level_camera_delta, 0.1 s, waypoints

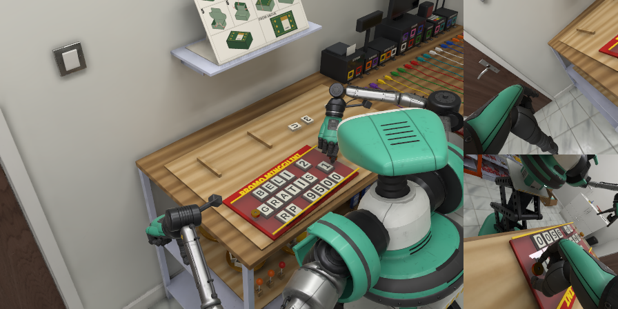R 304 1009 1258, -1 100 0, -26 0 -96, 17, tips 16 24 124, 15 69 125, 7 43 72, -9 40 64, -21 39 58. L -193 916 793, 0 100 -1, 63 0 -77, 72, tips 15 12 123, 15 -106 124, 6 -44 74, -10 -40 66, -21 -39 60. Base. Camera 1898, -3 62 79, 100 5 0

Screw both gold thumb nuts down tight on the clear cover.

R500501500500501500483t504542482i506460481m500500497r500500497l501501498 L500499499500501500499t500500500i500500500m500500499r500500500l501500499 B500500500
